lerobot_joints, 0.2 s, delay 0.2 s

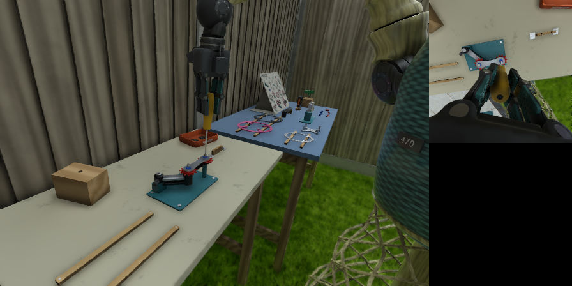R joints 157 12 13 121 -25 -41 85, 617 -184 234, 1 0 -100, -85 -53 -1, 24. Torso joints 593. Camera 609 415 369, -2 -93 -38, -100 0 6
{"j1.pos": 157.4, "j2.pos": 11.9, "j3.pos": 12.9, "j4.pos": 120.7, "j5.pos": -24.8, "j6.pos": -41.4, "j7.pos": 84.7, "grip.pos": 22, "t1.pos": 593.4}

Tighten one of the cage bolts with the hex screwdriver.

{"j1.pos": 157.8, "j2.pos": 6.9, "j3.pos": 9.4, "j4.pos": 120.1, "j5.pos": -15.3, "j6.pos": -40.1, "j7.pos": 100.1, "grip.pos": 0, "t1.pos": 593.3}
